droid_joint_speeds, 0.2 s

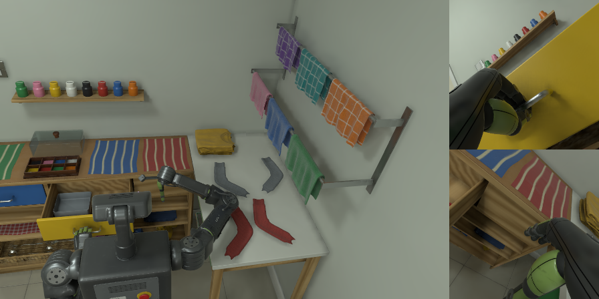R joints 79 40 -61 117 -124 100 -116, 485 -140 236, 0 0 -100, 100 0 0, 96, tips 15 -12 123, 21 106 124, 4 106 125, -13 107 122, -28 104 102. L joints -28 -1 2 118 -17 12 16, 424 206 58, 91 -1 -42, -42 3 -91, 0, tips 14 -45 122, 17 -53 124, 4 -49 122, -12 -52 120, -28 -58 110. Torso joints 226. Base. Camera -673 -94 1383, 77 -22 -60, -20 -97 10

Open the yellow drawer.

[0.00, 0.00, 0.00, 0.00, 0.00, 0.00, 0.00, 0.00, 0.000, 0.000, 0.000, 0.000, 0.000, 0.000, 0.000, 0.000, 0.000, 0.000, 0.000, 0.000, 0.000, 0.000, 0.000, 0.00, 0.00, 0.00, 0.00, 0.00, 0.00, 0.00, 1.00, -0.019, 0.110, 0.067, 0.005, -0.060, 0.031, 0.003, -0.019, 0.008, 0.000, 0.000, 0.000, -0.006, -0.011, 0.006, 0.000, 0.000, 0.000, 0.00]
